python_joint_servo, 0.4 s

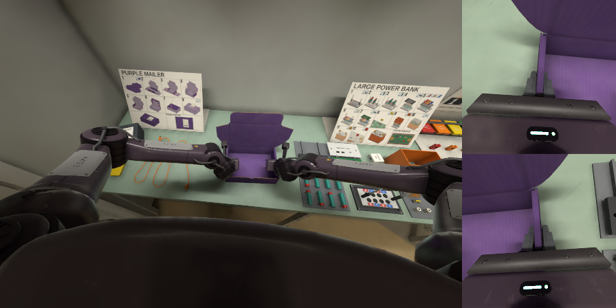R joints 66 48 -112 103 -19 -47 117, 503 -167 21, 59 3 -81, 5 -100 0, 14. L joints 61 28 -104 97 -39 -60 139, 489 62 22, 60 3 -80, 6 -100 0, 10. Torso joints 820. Base. Head 6 58. Camera 119 7 697, 52 5 -85, 10 -100 0
right.servo_j([1.157, 0.829, -1.950, 1.800, -0.331, -0.812, 2.043])
right.gripper.move(0.014)
left.servo_j([1.068, 0.492, -1.808, 1.690, -0.674, -1.054, 2.432])
left.gripper.move(0.010)
torso.move(0.820)
base.move(0.000, 0.000, 0.000)
head.move(0.099, 1.021)

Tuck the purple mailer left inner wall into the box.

right.servo_j([1.168, 0.857, -1.961, 1.853, -0.284, -0.855, 2.008])
right.gripper.move(0.034)
left.servo_j([1.066, 0.509, -1.790, 1.730, -0.697, -1.094, 2.439])
left.gripper.move(0.034)
head.move(0.097, 1.020)
